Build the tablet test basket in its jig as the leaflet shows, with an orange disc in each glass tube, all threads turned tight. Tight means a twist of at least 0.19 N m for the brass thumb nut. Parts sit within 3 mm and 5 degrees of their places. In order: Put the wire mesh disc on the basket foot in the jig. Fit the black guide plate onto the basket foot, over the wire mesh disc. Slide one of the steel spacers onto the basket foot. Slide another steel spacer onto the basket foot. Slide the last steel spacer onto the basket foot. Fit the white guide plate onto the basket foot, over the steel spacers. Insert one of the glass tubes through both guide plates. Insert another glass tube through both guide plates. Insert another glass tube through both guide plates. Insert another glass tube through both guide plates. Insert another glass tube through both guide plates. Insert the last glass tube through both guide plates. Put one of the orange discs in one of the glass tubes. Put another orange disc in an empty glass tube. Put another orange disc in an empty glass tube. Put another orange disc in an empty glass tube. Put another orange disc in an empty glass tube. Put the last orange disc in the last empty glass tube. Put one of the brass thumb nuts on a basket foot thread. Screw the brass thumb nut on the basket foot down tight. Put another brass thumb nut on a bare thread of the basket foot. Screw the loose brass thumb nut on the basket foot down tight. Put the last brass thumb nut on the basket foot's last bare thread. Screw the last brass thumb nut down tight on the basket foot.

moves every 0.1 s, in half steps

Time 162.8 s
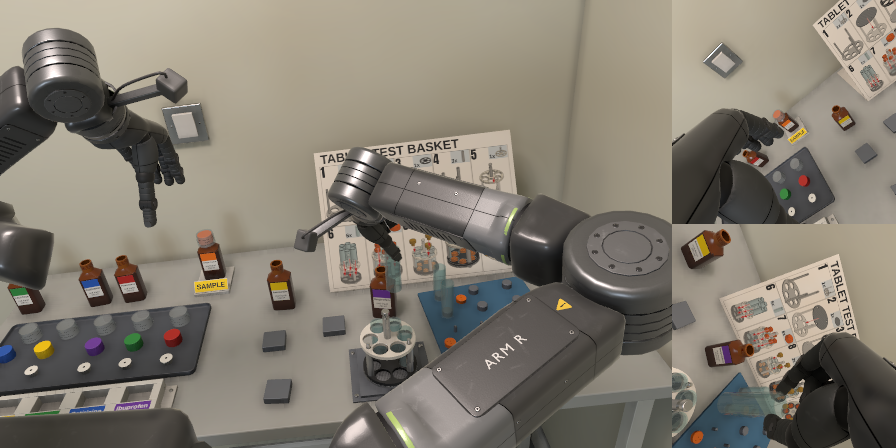C531 R506620426541590516464500593011t515528624i515564626m507544568r490541560l479540555e553577343 L433579411500600500498500400096t515512623i521394624m504394625r487393622l472396602e361567383

R432520451
R458536470499498502500
R481552486
R495564496
R498562499
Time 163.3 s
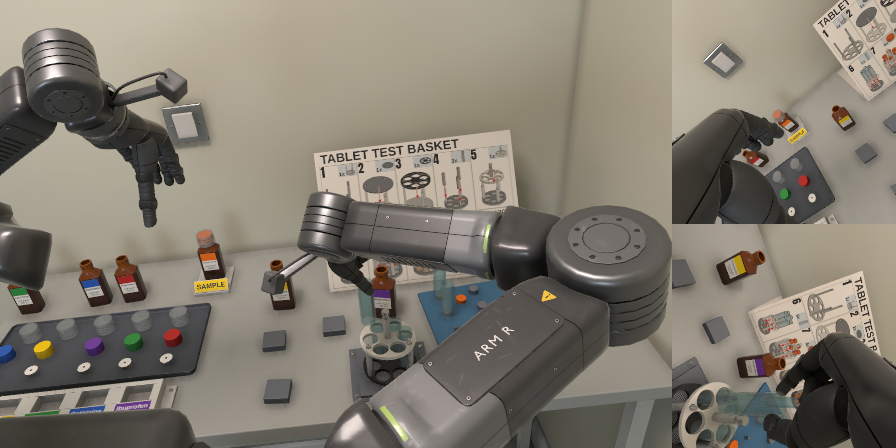C531 R496631419541590516463500593011t515528624i515564626m507544568r490541560l479540555e552578346 L433579411500600500498500400096t515512623i521394624m504394625r487393622l472396602e362567383

R497540498
hold
hold
hold
hold
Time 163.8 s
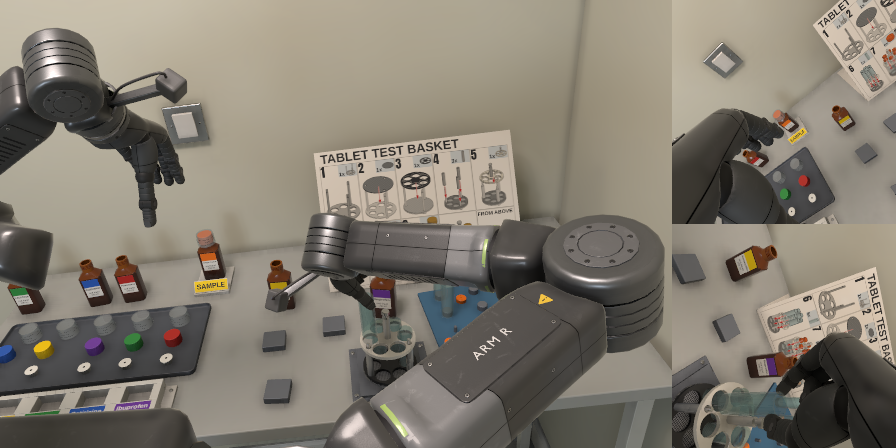C531 R496637419540590516463500593011t515528624i515564626m507544568r490541560l479540555e552580347 L433579411500600500498500400096t515512623i521394624m504394625r487393622l472396602e361567383

hold
hold
R501498498
hold
hold
hold
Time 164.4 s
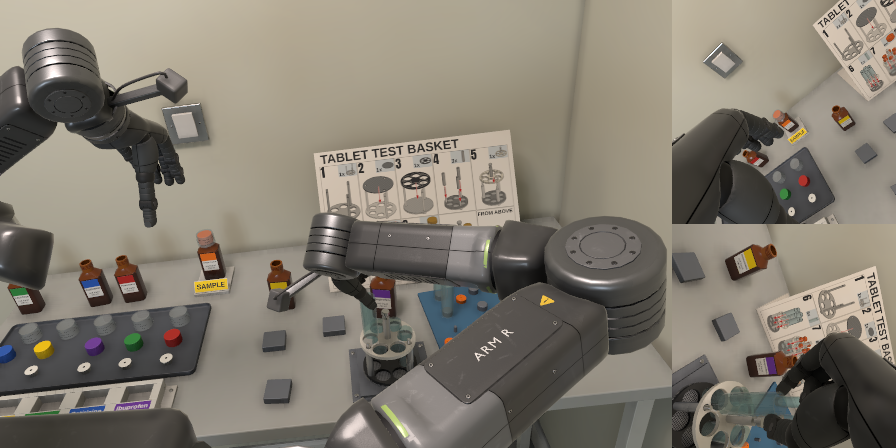C531 R497637419540590516463500593011t515528624i515564626m507544568r490541560l479540555e552580347 L433579411500600500498500400096t515512623i521394624m504394625r487393622l472396602e361567383

R494508501504500501500
R492518501507500500500
R494516498507500500500
hold
hold
